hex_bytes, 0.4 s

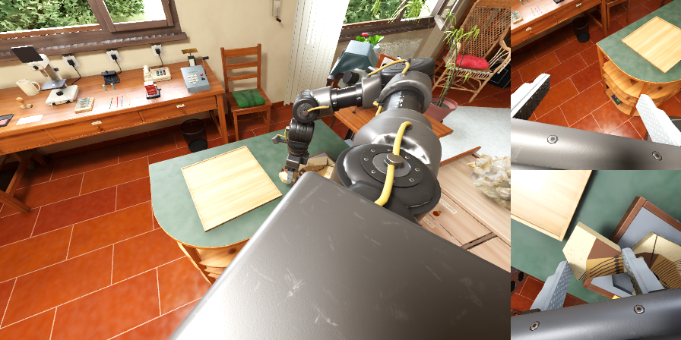R 144 599 503, 0 100 -1, 36 1 93, 65. L -544 207 46, 6 59 80, 91 30 -29, 110. Base. Head -52 49. Camera 691, 0 75 66, 100 0 0

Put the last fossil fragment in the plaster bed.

4659D08897EC7F90BA7F9800800800800800800000800800800800800
